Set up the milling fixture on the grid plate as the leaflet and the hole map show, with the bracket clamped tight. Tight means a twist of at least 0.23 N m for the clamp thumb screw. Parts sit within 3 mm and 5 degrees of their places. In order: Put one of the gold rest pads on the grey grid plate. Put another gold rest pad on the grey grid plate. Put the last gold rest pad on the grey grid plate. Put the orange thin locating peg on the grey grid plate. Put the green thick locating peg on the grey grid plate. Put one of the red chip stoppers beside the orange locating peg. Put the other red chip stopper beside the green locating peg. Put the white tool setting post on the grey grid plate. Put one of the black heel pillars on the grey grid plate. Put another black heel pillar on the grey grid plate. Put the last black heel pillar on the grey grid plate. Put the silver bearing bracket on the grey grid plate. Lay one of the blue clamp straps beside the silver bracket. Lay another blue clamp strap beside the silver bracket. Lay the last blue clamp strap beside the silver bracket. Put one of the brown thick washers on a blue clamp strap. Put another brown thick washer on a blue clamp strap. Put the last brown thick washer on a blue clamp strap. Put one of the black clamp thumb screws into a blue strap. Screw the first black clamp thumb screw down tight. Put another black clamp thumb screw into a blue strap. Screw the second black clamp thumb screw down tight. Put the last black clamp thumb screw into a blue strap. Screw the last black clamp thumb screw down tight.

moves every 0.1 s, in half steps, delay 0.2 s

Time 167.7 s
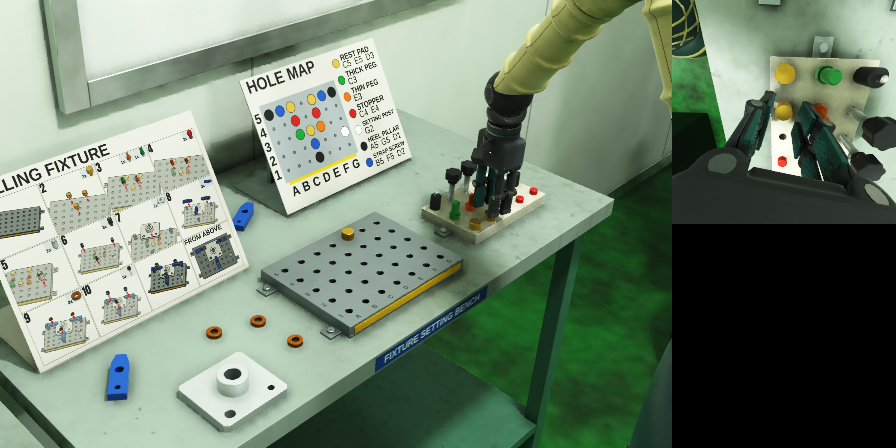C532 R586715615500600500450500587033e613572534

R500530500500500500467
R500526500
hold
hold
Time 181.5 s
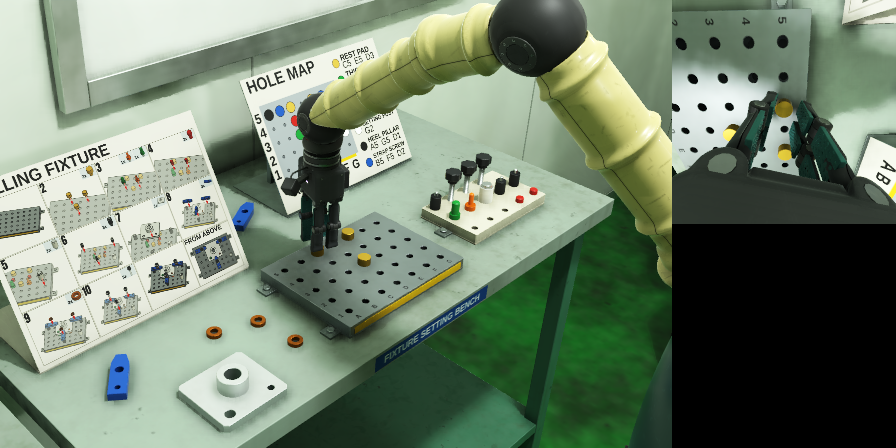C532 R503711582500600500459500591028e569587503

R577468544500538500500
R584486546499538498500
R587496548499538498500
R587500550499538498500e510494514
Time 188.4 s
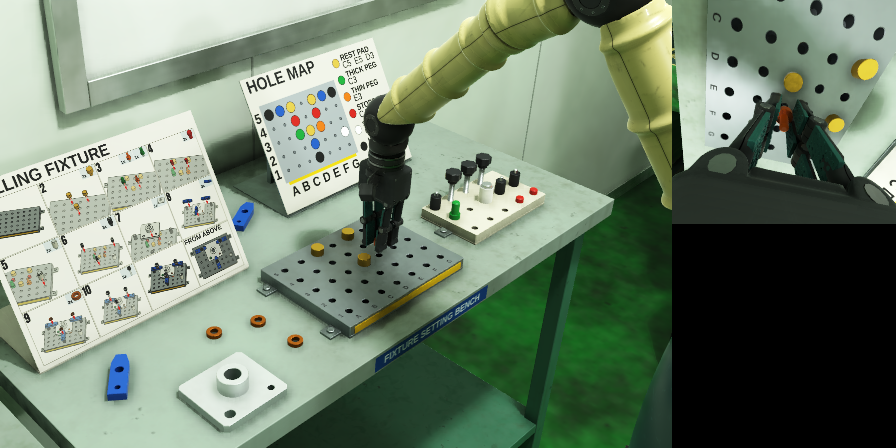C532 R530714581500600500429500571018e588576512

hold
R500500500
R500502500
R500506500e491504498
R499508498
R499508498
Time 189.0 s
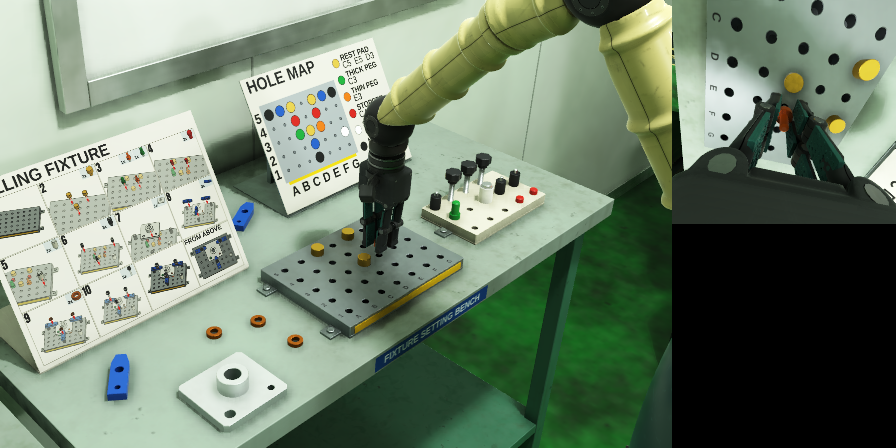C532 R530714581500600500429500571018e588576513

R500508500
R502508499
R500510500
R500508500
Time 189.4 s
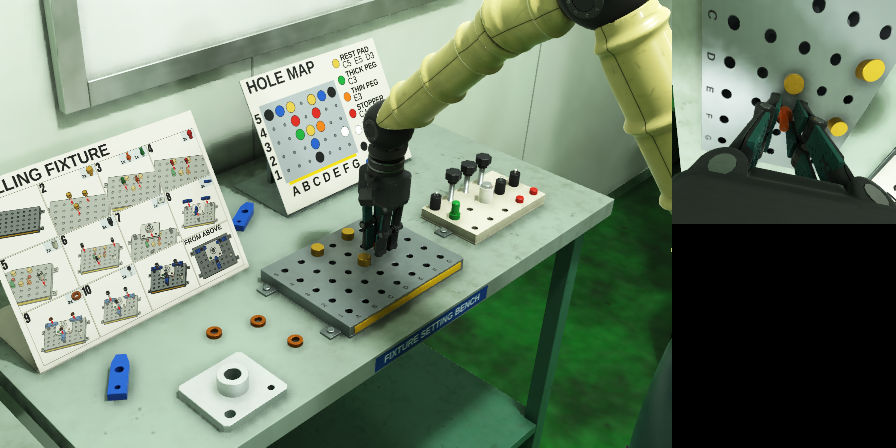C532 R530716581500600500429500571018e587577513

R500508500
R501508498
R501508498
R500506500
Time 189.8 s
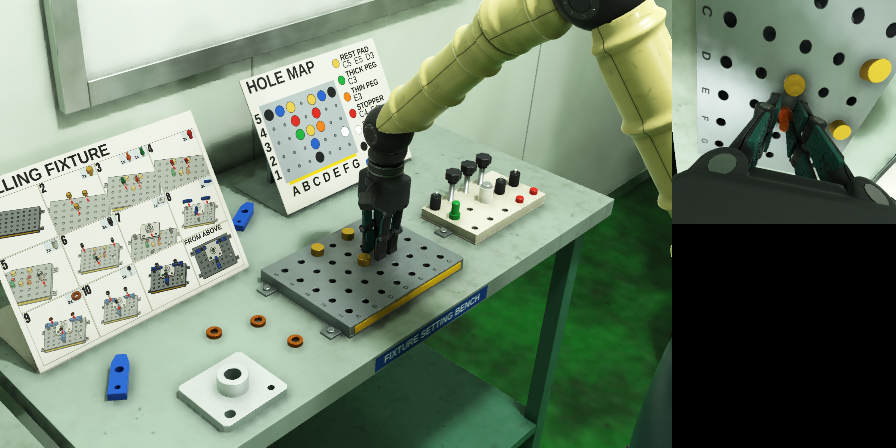C532 R530719581500600500429500571018e586577514

hold
hold
R502502499500500500515
R502502499500500500507
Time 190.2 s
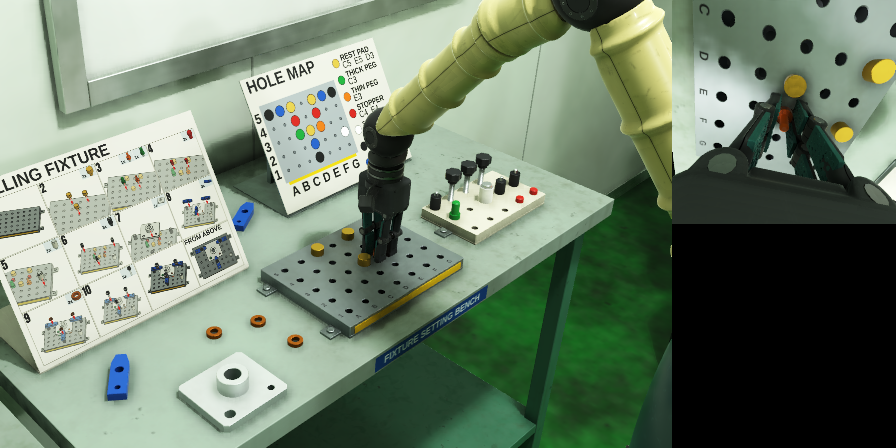C532 R530719580500600500429500571018e586578515

R500500500
R499496498
R499494498
R500490500
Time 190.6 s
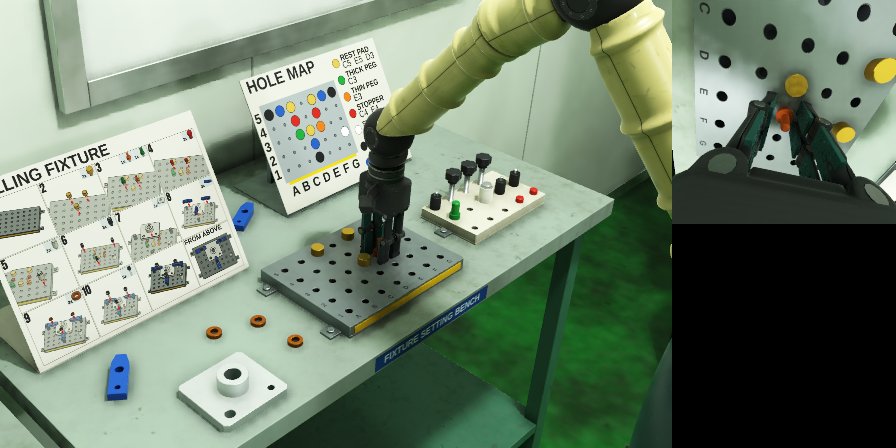C532 R530720581500600500429500571025e586578515

R500474500
R502458501
R517450514e523484487
R533454528500500500505
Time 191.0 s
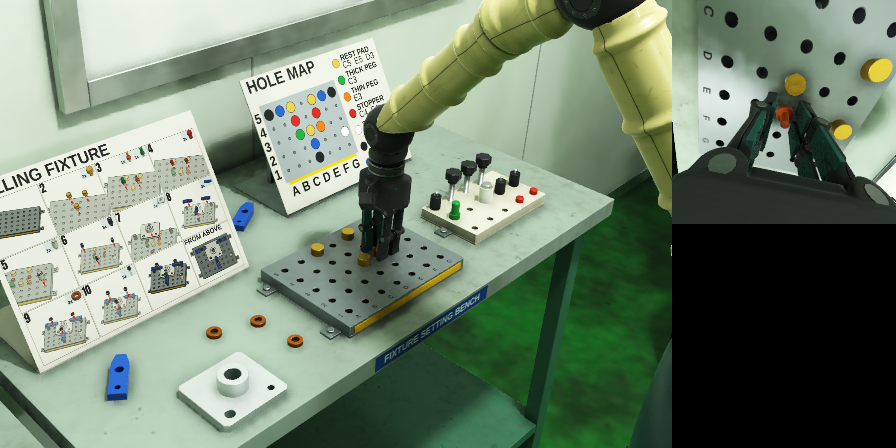C532 R530717581500600500429500571025e587577514

R551464548
R567474558
R575480564e541490534
R575484564
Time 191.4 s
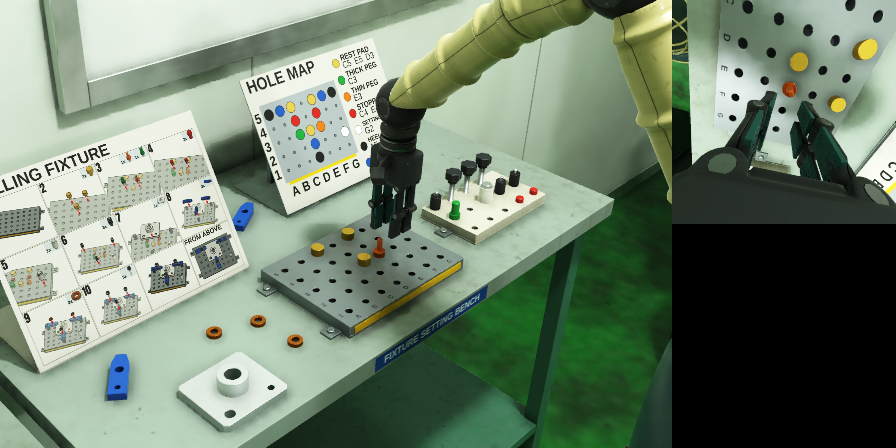C532 R536707586500600500429500571030e594573514

R573486564
R573488566
R573492564
R570496561e529502535
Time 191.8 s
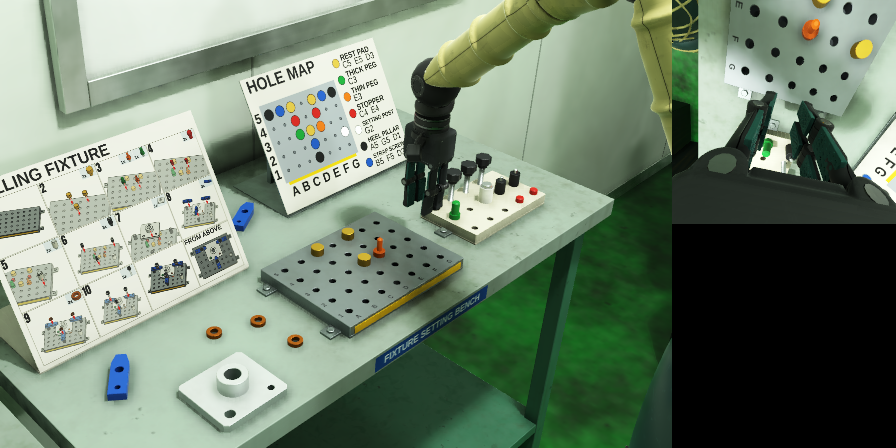C532 R554703602499600500429500571031e607570525

R555504547e517504529
R536514531501500498500e507506525
R517526516e498510521
R506532505e490512517
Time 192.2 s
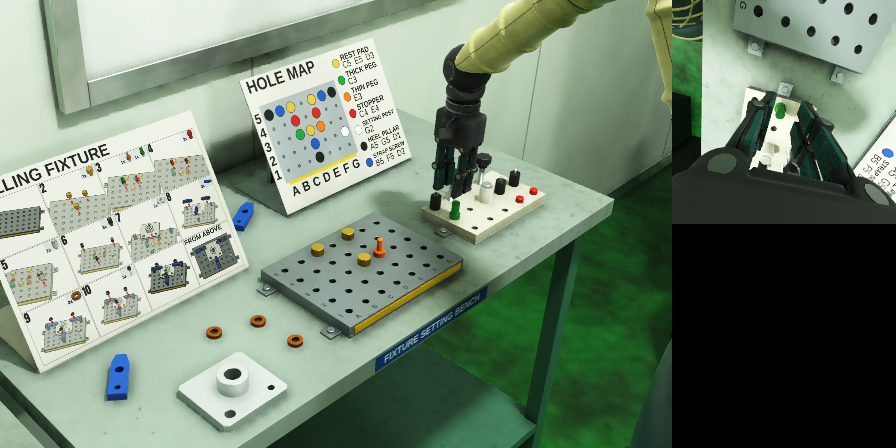C532 R567703613499600499429500571031e612571531

R499524498e490508509
R499510496
R499502498
hold
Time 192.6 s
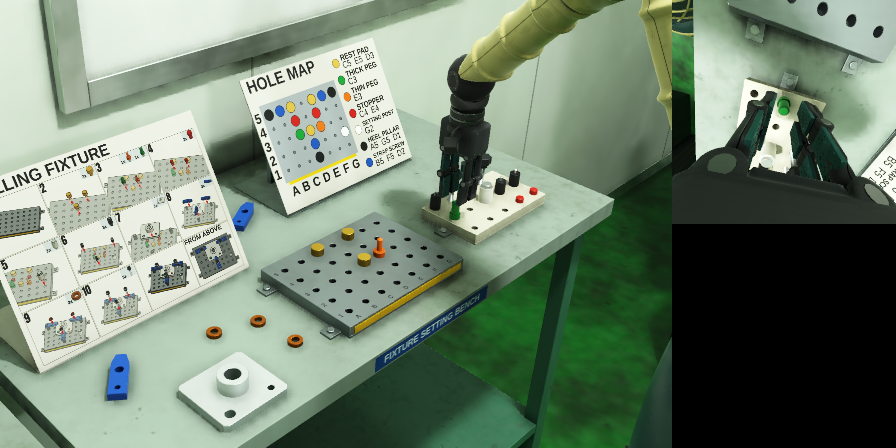C532 R569709616500600500429500571030e611573535

hold
hold
R499524498
R499548498
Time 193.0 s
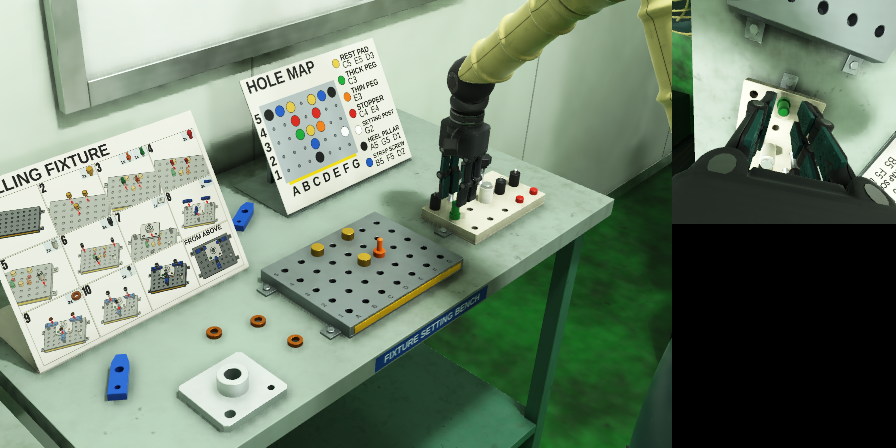C532 R569709616500600500429500571030e611573535

R500552500
R500538500
R499518498
hold
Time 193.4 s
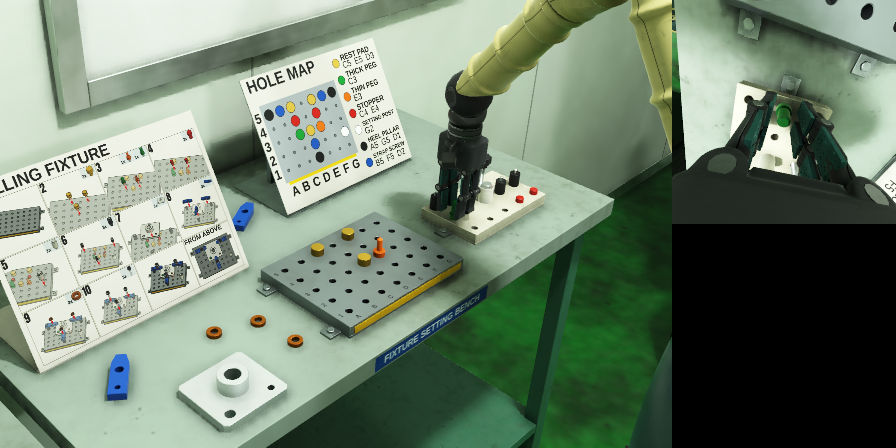C532 R569717616501600500429501571030e609575539

hold
R502498499500500500470
hold
hold
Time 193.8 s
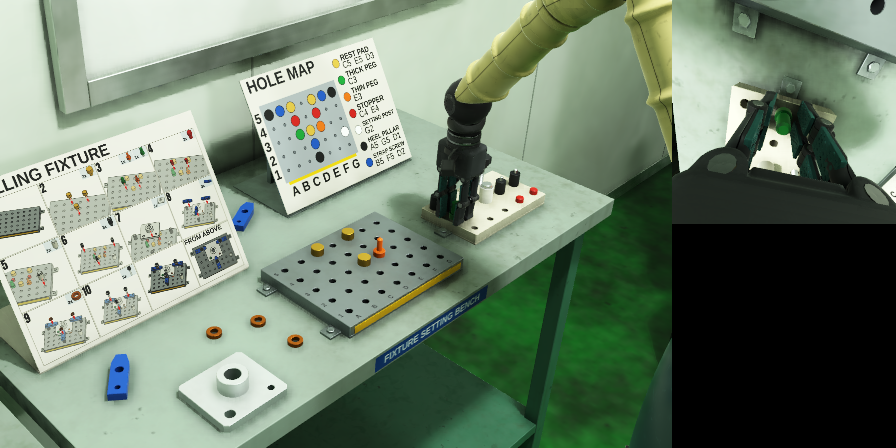C532 R569720616500600500429500571030e608576541

hold
hold
hold
R500480500
R498460499e505486476
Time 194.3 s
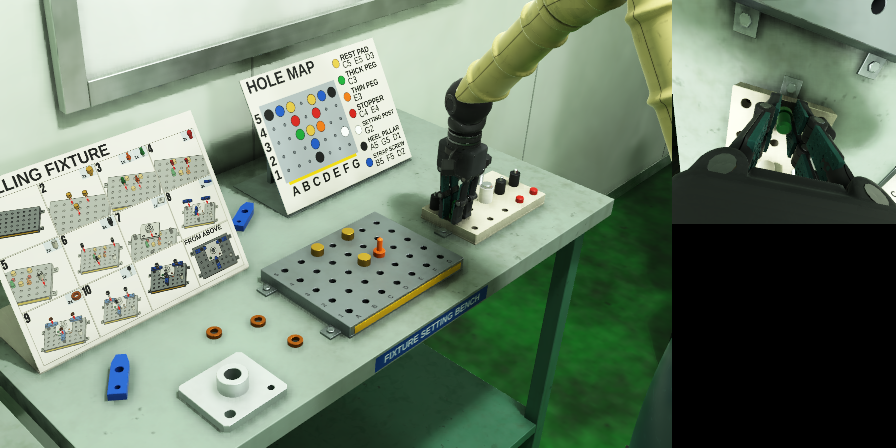C532 R569720615501600500429500571019e608576541

R491440492e506480463
R482436482e506478455
R463444465e496480449
R443460448e481486447
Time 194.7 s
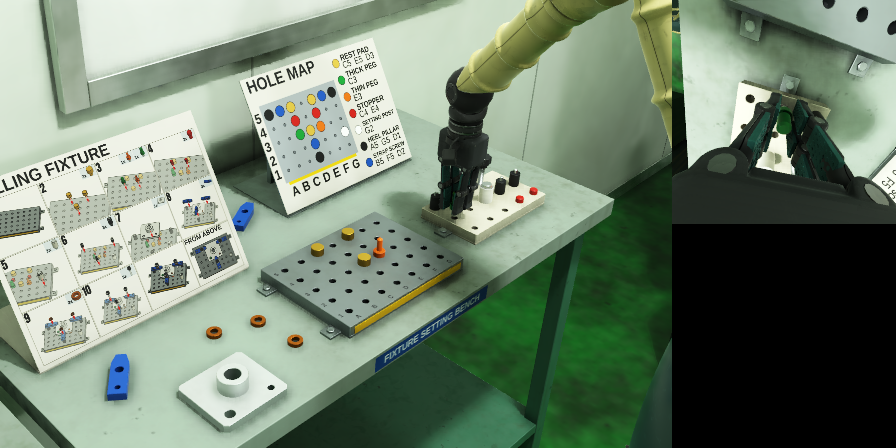C532 R568711615500600500429500571018e610572533

R432478437e468492447
R426490432e465498450
R426496432e464502454
R424498432e464502454
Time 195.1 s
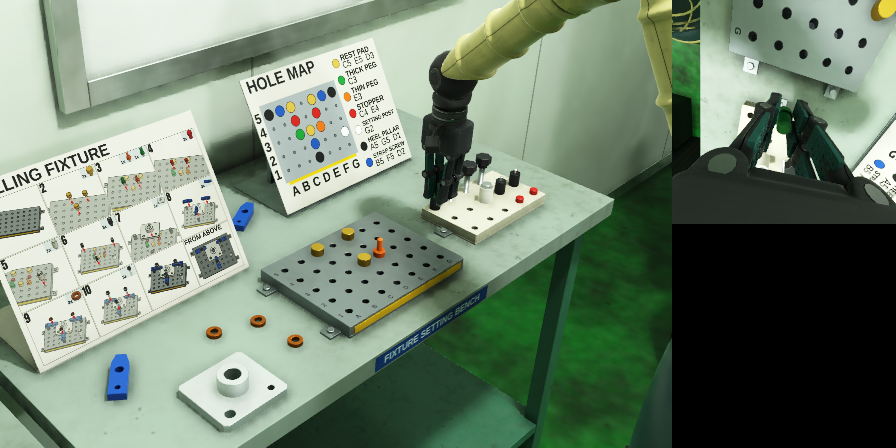C532 R557703605501600500429500571018e606570524

R424498430e464504456
R424498430e466506456
R426500430e466508456
R426500432e464508456
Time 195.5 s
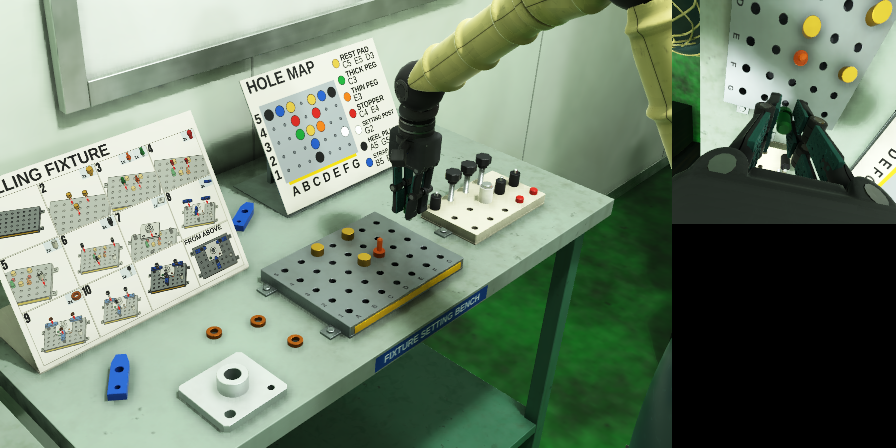C532 R539703588501600500429500571018e596572511

R424504432e463512459
R427510434e464514462
R441522446e466516475
R460534462e469516488
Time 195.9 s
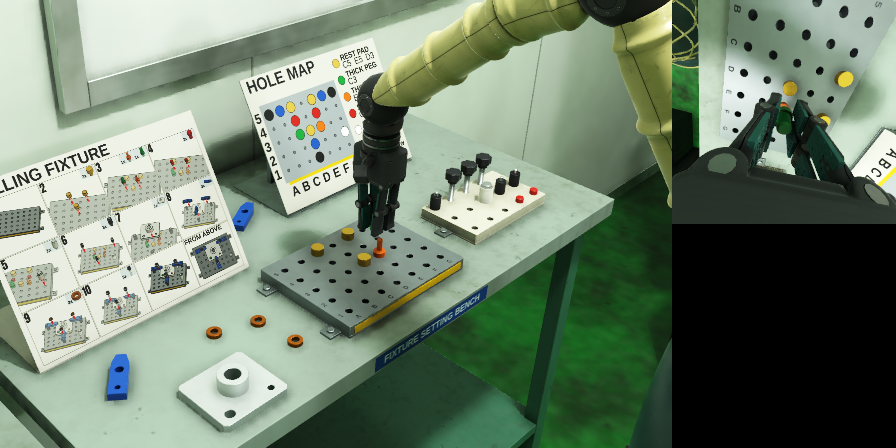C532 R525704575501600500429501571018e589573504

R478540481e476516505
R494538493e483512513
R500526500e491508511
R502512499e495504506
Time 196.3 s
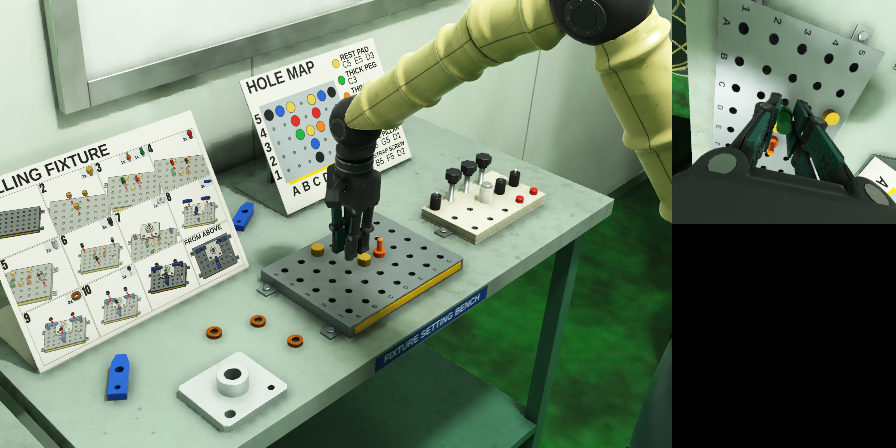C532 R516710566501600500429501571018e582577500

R502504499e499502502
hold
R500500500
hold
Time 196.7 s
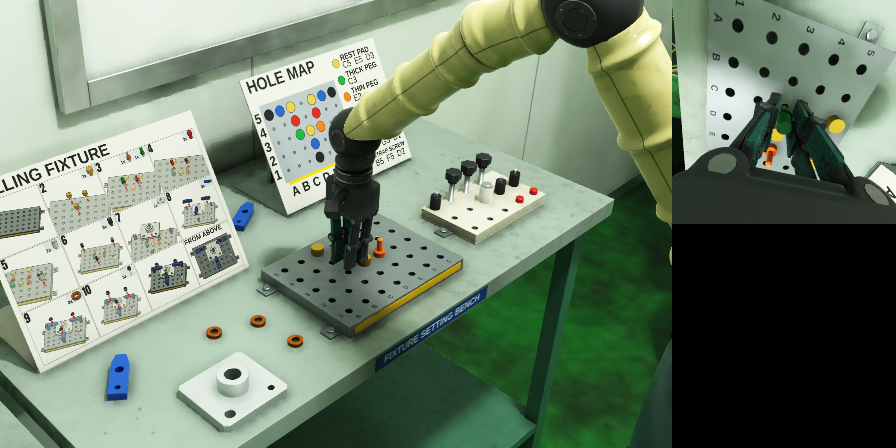C532 R516714566501600500429500571018e581578502

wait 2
R500502500
R500504500
R500506500
R500508500
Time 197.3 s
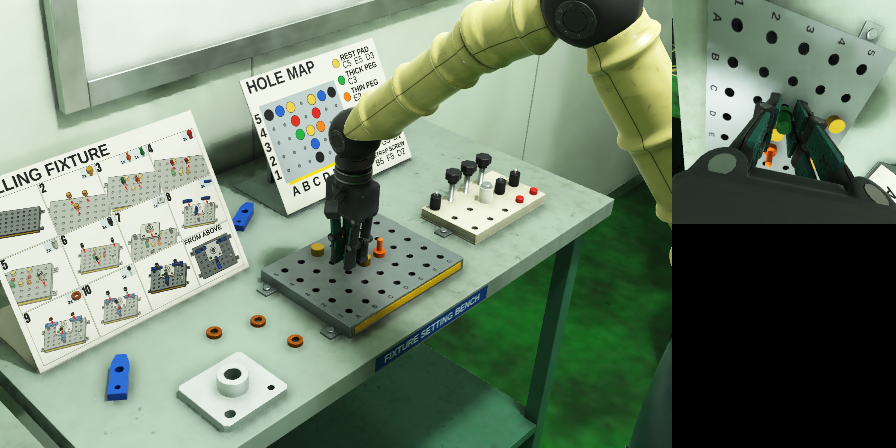C532 R516714566501600500429500571018e580578502

R500508500
R500508500
R500510500
R500510500
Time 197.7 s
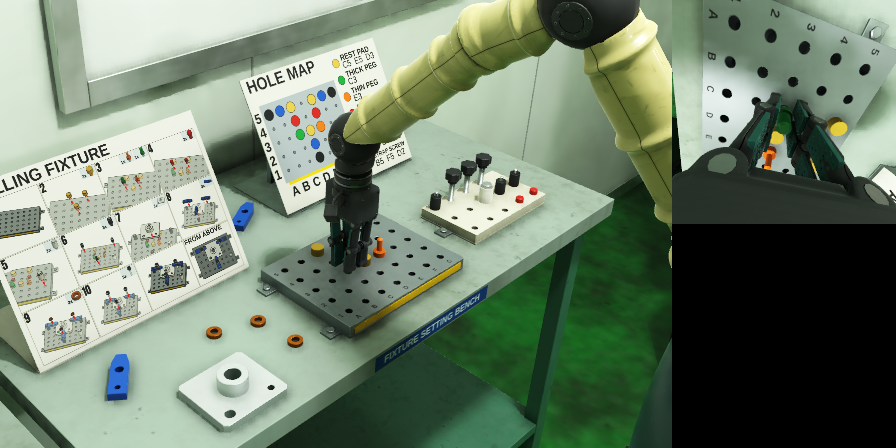C532 R516716567501600500429500571018e580579503

R500508500
R502506499
R500508500
R500508500
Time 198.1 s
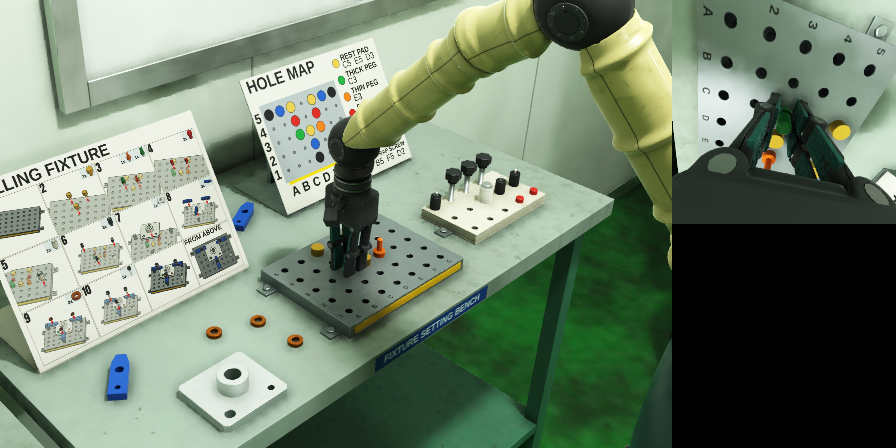C532 R516719567501600500429501571018e579580504

hold
hold
R500502500500500500515
R500500500500500500507
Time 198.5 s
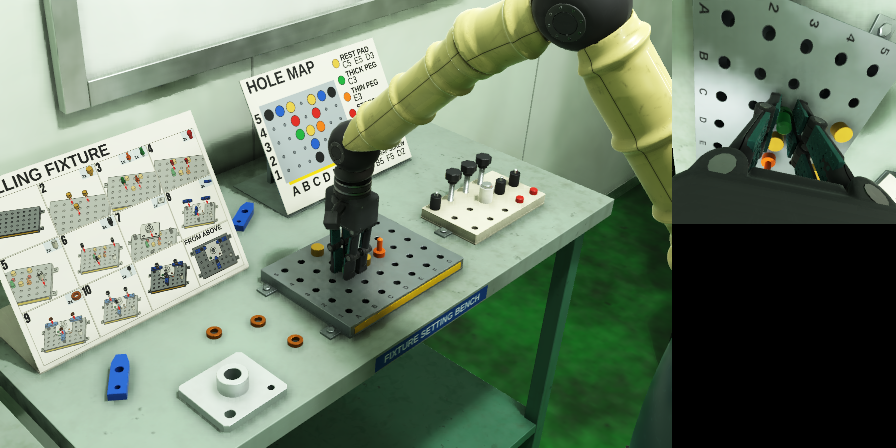C532 R516719567501600500429500571018e578580504

hold
hold
R501494498
R500488500
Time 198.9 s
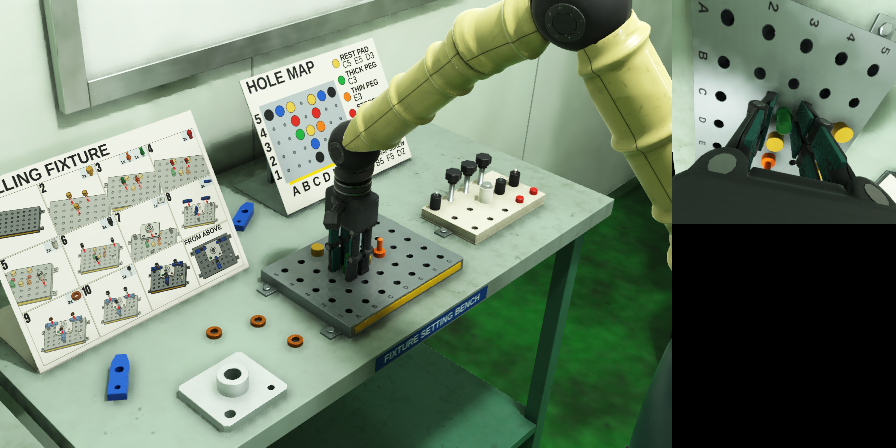C532 R516720567501600500429500571025e578580504

R500468500e510490485
R502450499e519484480
R509450504e525482485
R521462515e527484499
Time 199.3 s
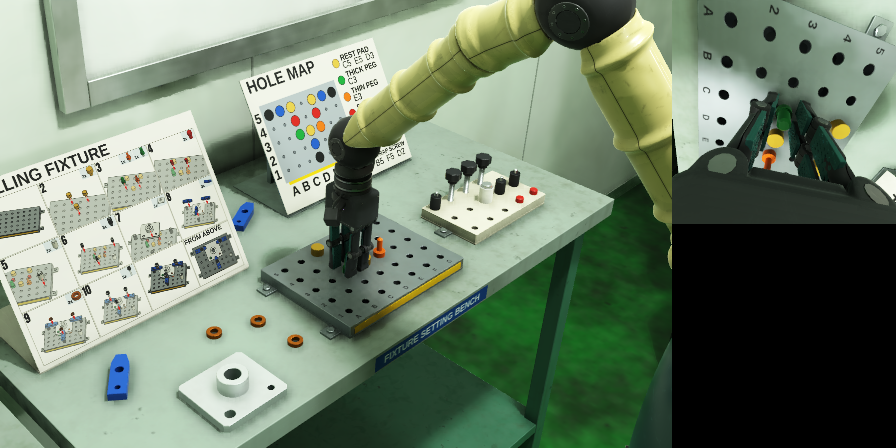C532 R516715567500600500429500571026e581578501

R545476535e534482515
R569486553500500500504e540480530
R584490561e545480539
R587496562e544484544
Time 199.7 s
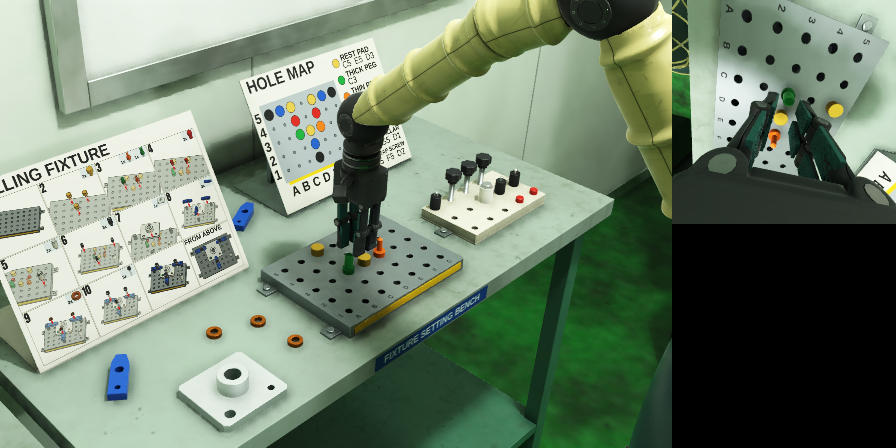C532 R523708572501600500429500571026e588574504

R587500562500500500497e544488544
R585498563e543490542
R587498564e541490542
R587498562
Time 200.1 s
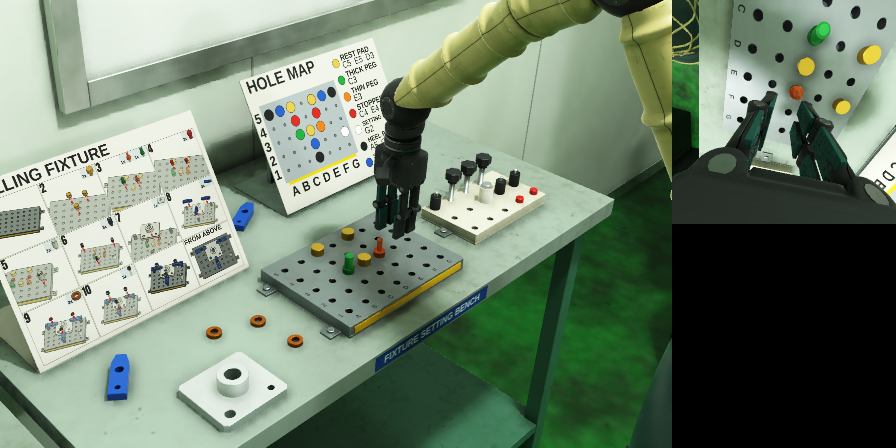C532 R539707584500600500429500571028e596571512

R587500562
R587500562
R585498563
R585498563e538502537
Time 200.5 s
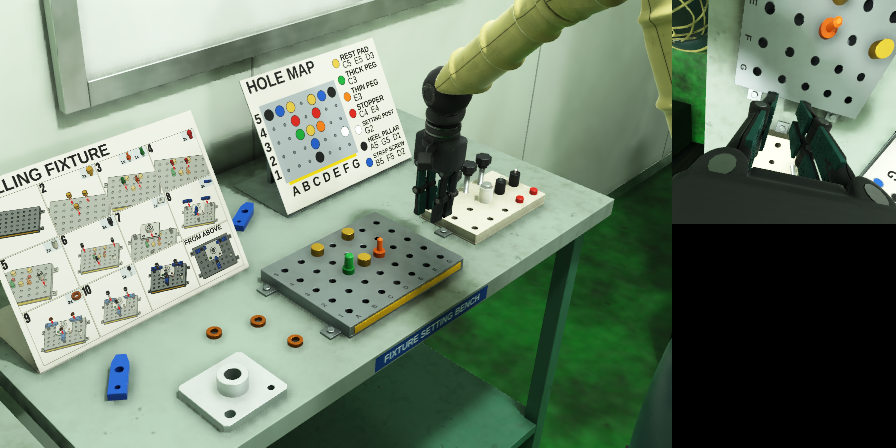C532 R557707598499600500429500571027e606569522

R585498563501500498500
R584498561
R586500560
R587500562
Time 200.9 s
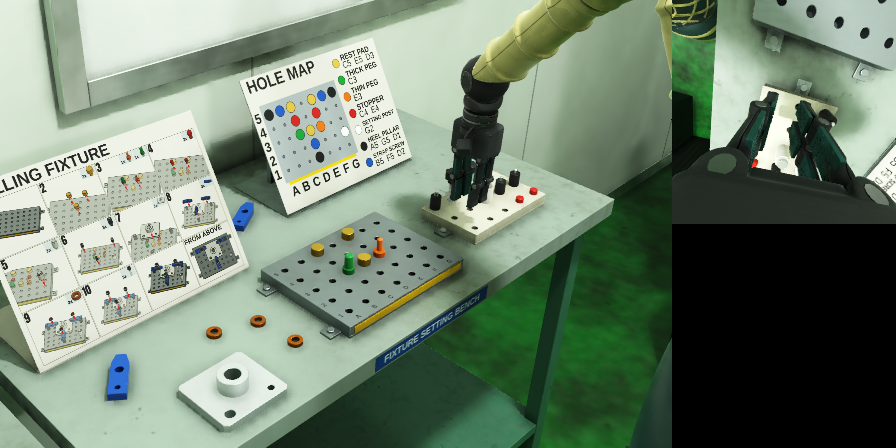C532 R576707612500600500429500571027e616569531

R585502565e541508540
R582506560e518512534
R563516546e495514526
R540524530e488514524
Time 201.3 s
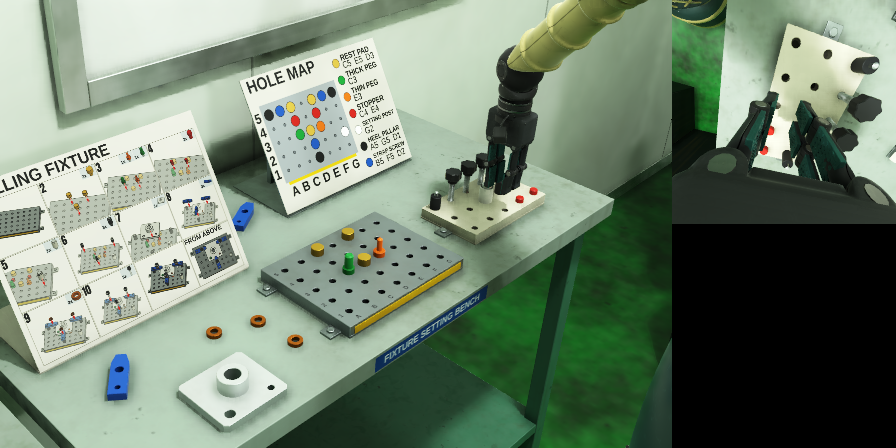C532 R594707626500600500429500571027e627570541

R519534515e490514524
R507536504
R499526498
R499512498
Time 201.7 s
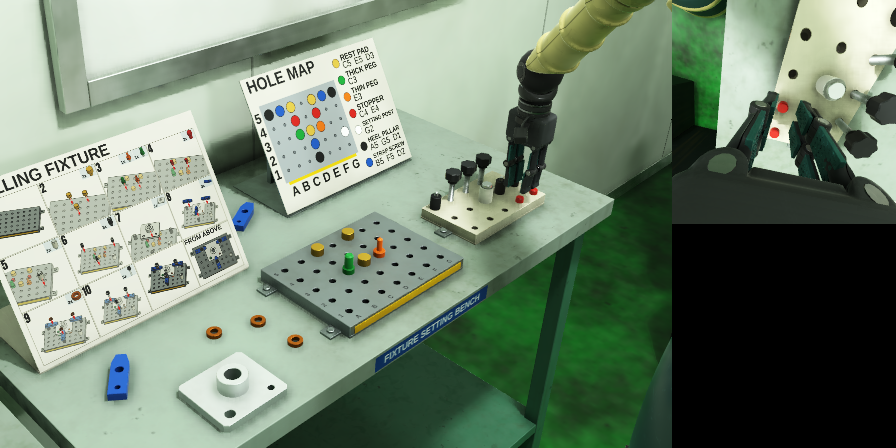C532 R604713633500600500429500570027e627574548

R499502498
hold
hold
R499514498
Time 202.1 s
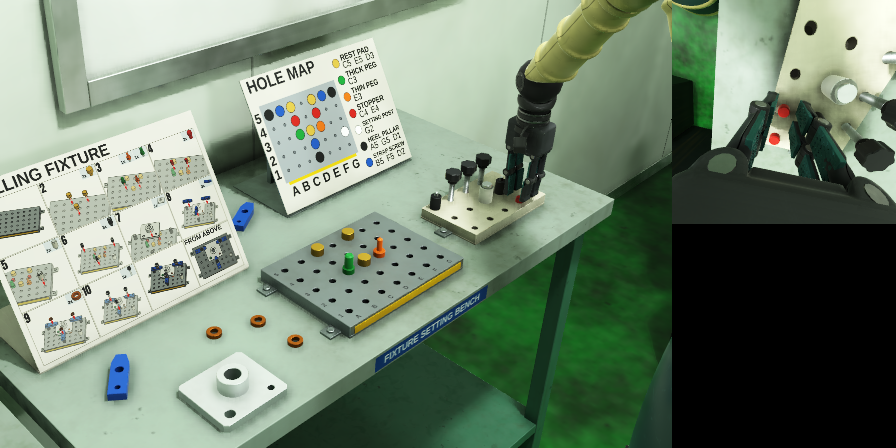C532 R604716633500600500429500571027e626575549

R499528498500500500473
R499524498
hold
R499498498
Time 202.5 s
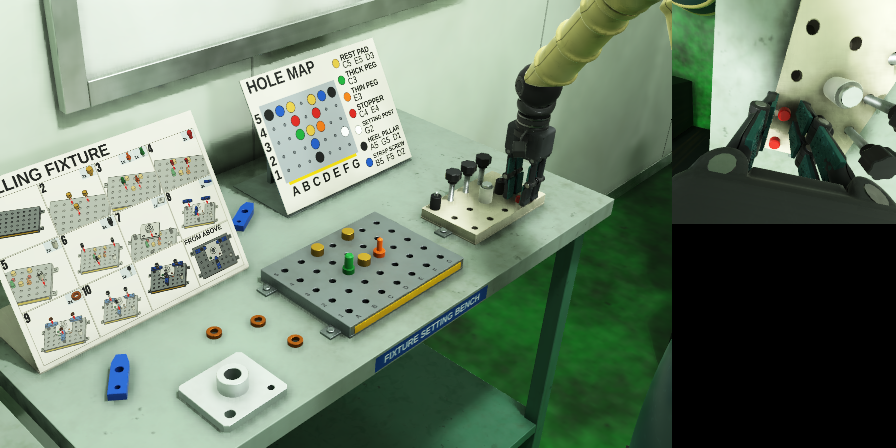C532 R604720633500600500429500571019e626576551

hold
hold
R499478498
R497456497
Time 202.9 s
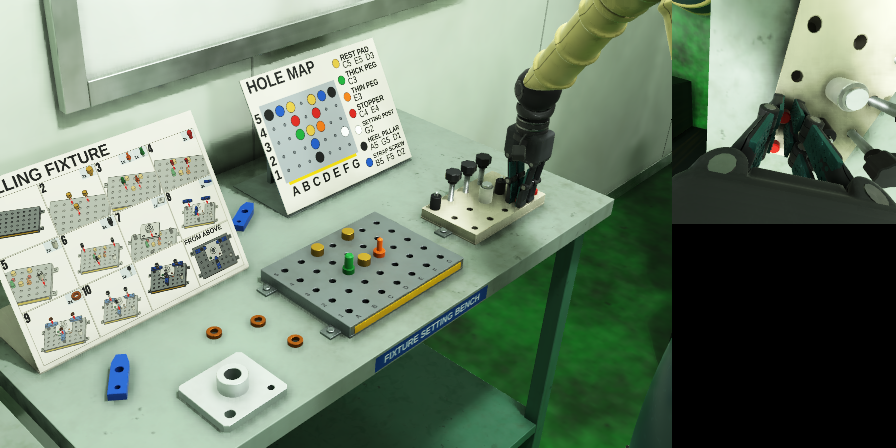C532 R604720633500600500429500571012e626576551

R485444490e494480464
R468450482e482482459
R441466467
R418478455
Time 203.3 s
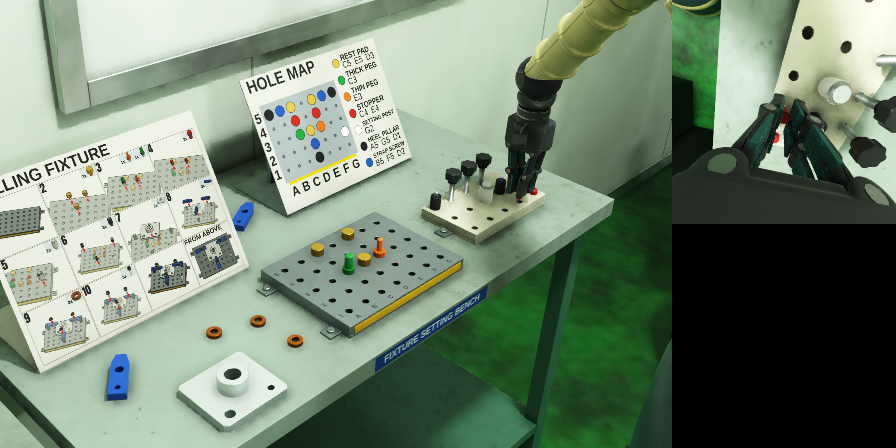C532 R603712632500600500429500571012e626573546

R408488448
R403494447e447498461
R406498448e445502462
R406498448e450504463
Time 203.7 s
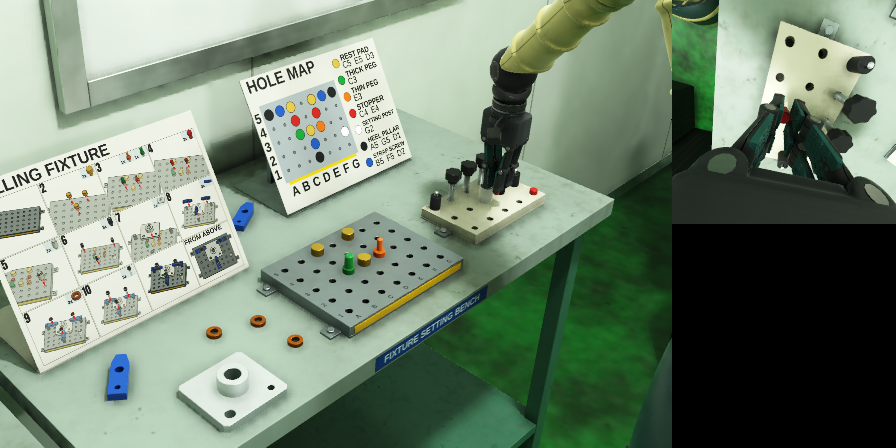C532 R585707622501600500429501571012e614571535

R403496447e452504464
R403496447e452506464
R403498447e452508464
R406500448e452510464
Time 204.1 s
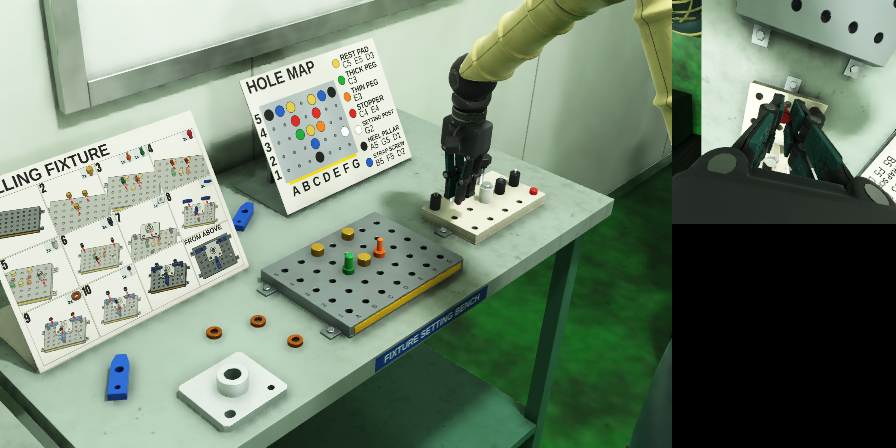C532 R564707611501600500429501571012e603572526

R406498448e453512466
R404498449e455512465
R404500449e453516466
R406502448e455518467
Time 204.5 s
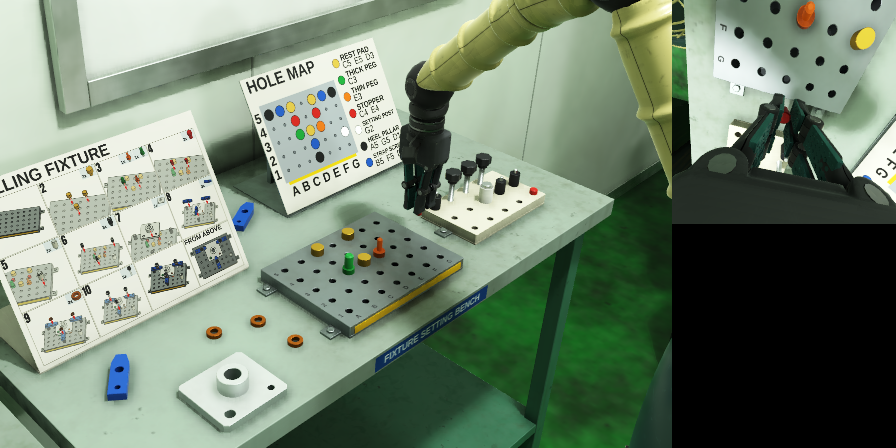C532 R546707601501600500429501571012e595574520

R421510456e460518476
R441518467e465518487
R468530482e475516501
R490534493e484512511
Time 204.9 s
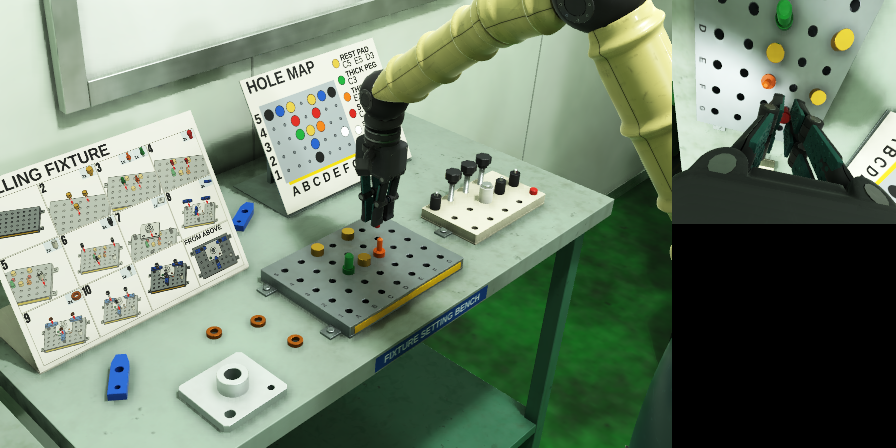C532 R525708589501600500429501571012e582579512

R500526500e493508512
R502512499
R500504500
R500500500
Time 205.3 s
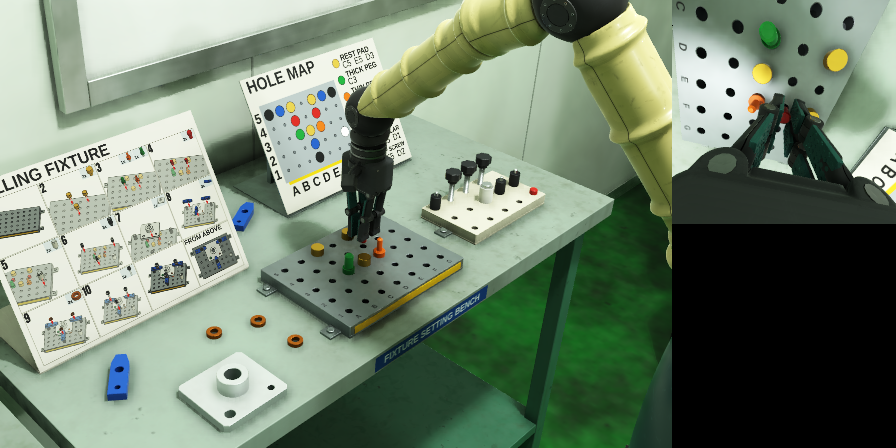C532 R523714588501600500429501571012e580581513

hold
hold
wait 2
R500504500
R500508500
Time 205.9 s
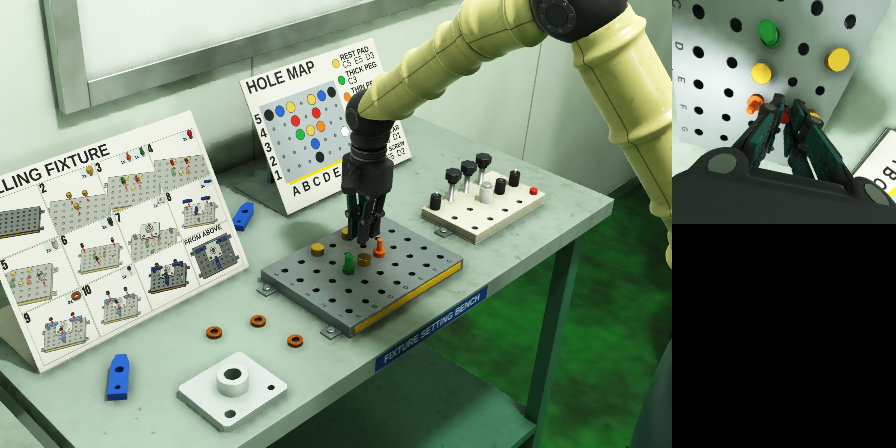C532 R523715588500600500429500571012e580581513

R500510500
R500508500
R502508499
R502508499
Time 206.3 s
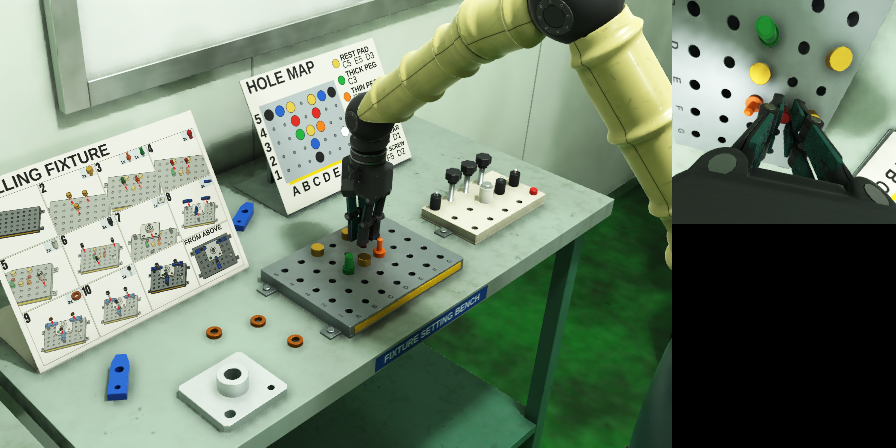C532 R523716588501600500429500571012e580582514

R500512500
R500510500
R500508500
R500508500
